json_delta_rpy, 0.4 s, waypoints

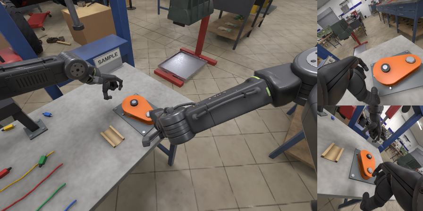R 425 10 947, 9 3 -100, 92 37 9, 30, tips 13 10 91, 13 69 91, 5 36 63, -9 34 55, -18 33 50. L 570 177 972, -15 -16 -97, -89 45 6, 30, tips 13 -10 91, 13 -69 92, 6 -36 62, -8 -34 55, -18 -33 50. Base. Head 0 49. Camera 132 2 1403, 66 0 -75, 0 -100 0

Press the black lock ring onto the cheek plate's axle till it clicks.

{"right": {"position": {"x": 0.3, "y": -0.4, "z": -0.1}, "thumb": {"thumb_x": 0.5, "thumb_y": 0.5, "thumb_z": -0.2}, "index": {"index_x": -0.3, "index_y": 0.0, "index_z": -0.1}, "middle": {"middle_x": 0.0, "middle_y": 0.0, "middle_z": 0.1}, "ring": {"ring_x": 0.0, "ring_y": 0.0, "ring_z": 0.1}, "little": {"little_x": 0.3, "little_y": 0.0, "little_z": 0.1}}, "left": {"position": {"x": -0.9, "y": 5.9, "z": 4.7}, "rotation": {"roll": 0.1, "pitch": 0.2, "yaw": -0.1}, "thumb": {"thumb_x": 0.0, "thumb_y": 0.8, "thumb_z": 0.2}, "index": {"index_x": 0.0, "index_y": -0.1, "index_z": 0.0}, "middle": {"middle_x": 0.0, "middle_y": 0.0, "middle_z": 0.1}, "ring": {"ring_x": 0.0, "ring_y": 0.0, "ring_z": 0.1}, "little": {"little_x": 0.2, "little_y": -0.1, "little_z": 0.5}}}
